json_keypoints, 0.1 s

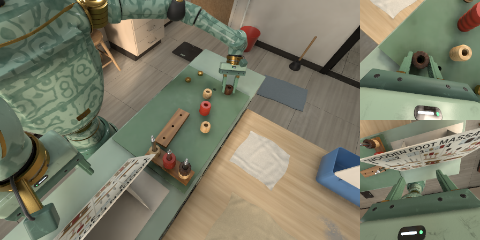R 476 -181 1191, 0 0 -100, 0 -100 0, 80. L 544 493 911, 28 -47 -83, -86 -51 0, 37. Base. Camera 678 -137 1552, -29 47 -84, 82 58 4
{"right": {"points": [475.8, -181.3, 1311.1, 475.5, -131.4, 1191.1, 475.6, -231.4, 1191.2]}, "left": {"points": [510.0, 549.8, 1011.2, 519.1, 478.3, 911.1, 568.3, 507.5, 911.1]}, "base": [0.0, 0.0, 0.000]}

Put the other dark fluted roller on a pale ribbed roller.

{"right": {"points": [475.7, -181.3, 1311.1, 475.6, -131.4, 1191.1, 475.6, -231.4, 1191.1]}, "left": {"points": [509.7, 549.2, 1014.6, 534.9, 487.2, 914.5, 552.1, 497.4, 914.5]}, "base": [-0.1, 0.0, 0.000]}
